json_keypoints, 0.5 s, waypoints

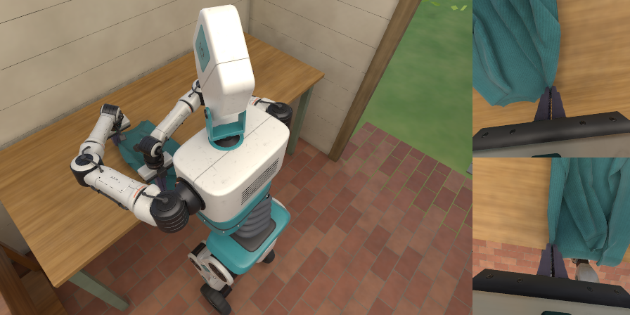R 314 127 46, 0 4 -100, -3 -100 -4, 4. L 661 114 47, 35 1 -94, 3 100 2, 4. Base. Camera -301 388 1053, 39 -46 -79, -74 -67 2
{"right": {"points": [314.1, 122.1, 165.6, 314.2, 138.3, 46.2, 313.6, 114.8, 45.3]}, "left": {"points": [619.2, 112.5, 159.0, 661.4, 125.5, 46.8, 660.7, 101.6, 46.3]}, "base": [0.0, 0.0, 0.000]}

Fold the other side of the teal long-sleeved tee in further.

{"right": {"points": [311.8, 69.2, 177.0, 312.6, 101.2, 60.9, 312.0, 80.9, 57.2]}, "left": {"points": [618.0, 70.7, 169.0, 663.9, 100.5, 61.7, 663.2, 79.2, 57.7]}}
